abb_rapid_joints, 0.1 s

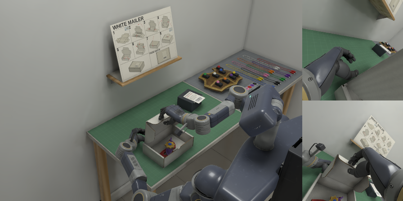R joints 22 93 -87 114 18 -92 88, 541 -27 991, 62 0 -79, 79 0 62, 14, tips 14 31 126, 24 60 127, 7 61 125, -10 43 56, -22 42 51. L joints 18 55 -54 48 105 -47 2, 653 -24 814, -20 -88 -44, -97 23 0, 31, tips 15 -23 125, 24 -69 125, 6 -70 125, -10 -40 66, -22 -39 60. Torso joints 443. Base. Camera -286 825 1952, 60 -55 -58, -68 -74 1
T_ROB_R: MoveAbsJ [22.1,92.6,-86.6,113.7,18.4,-92.1,88.4], vmax, fine, tool0;
T_ROB_R: g_MoveTo 14.5;
T_ROB_R: Set_thumb [14.3,31.1,125.7];
T_ROB_R: Set_index [24.5,59.7,127.1];
T_ROB_R: Set_middle [7.0,61.5,125.4];
T_ROB_R: Set_ring [-10.0,43.1,55.7];
T_ROB_R: Set_little [-22.2,42.0,50.7];
T_ROB_L: MoveAbsJ [18.0,55.4,-53.8,48.0,104.5,-47.1,1.9], vmax, fine, tool0;
T_ROB_L: g_MoveTo 31.3;
T_ROB_L: Set_thumb [15.3,-23.4,124.7];
T_ROB_L: Set_index [23.6,-69.4,125.1];
T_ROB_L: Set_middle [6.3,-70.1,125.4];
T_ROB_L: Set_ring [-10.1,-40.2,66.0];
T_ROB_L: Set_little [-21.6,-38.8,59.6];
Set_torso [443.3];
Set_base [0.0,0.0,0.0];

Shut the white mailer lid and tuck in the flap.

T_ROB_R: MoveAbsJ [21.9,94.6,-80.6,109.8,27.3,-91.2,82.6], vmax, fine, tool0;
T_ROB_R: g_MoveTo 43.9;
T_ROB_R: Set_thumb [15.3,16.1,124.8];
T_ROB_R: Set_index [24.5,80.7,124.1];
T_ROB_R: Set_middle [7.0,79.5,125.4];
T_ROB_R: Set_ring [-10.0,42.1,59.7];
T_ROB_R: Set_little [-22.2,41.0,53.7];
T_ROB_L: Set_thumb [15.2,-23.7,124.7];
T_ROB_L: Set_index [23.6,-69.6,125.1];
T_ROB_L: Set_middle [6.5,-69.9,124.9];
T_ROB_L: Set_ring [-10.0,-40.0,65.8];
T_ROB_L: Set_little [-21.2,-38.8,59.9];
Set_base [0.0,-0.1,0.0];
